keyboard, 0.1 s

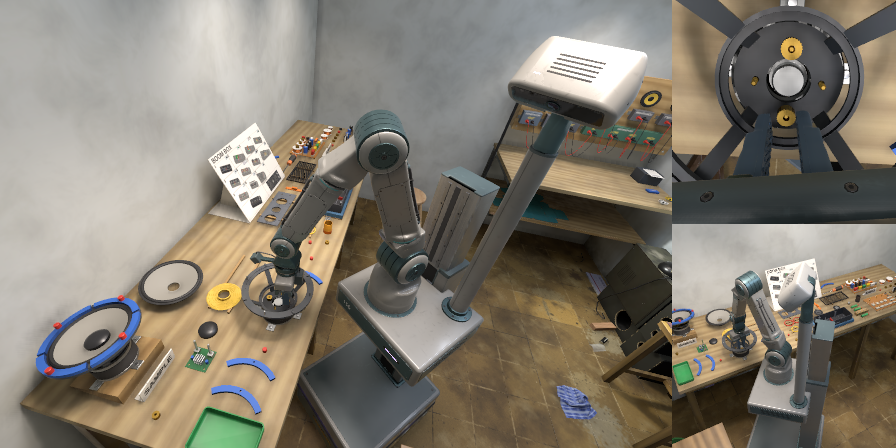R -70 763 602, 0 100 0, 7 0 100, 20. Base. Camera 848, 6 62 79, 99 -10 0

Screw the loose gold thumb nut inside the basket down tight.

> d1 f1 q10
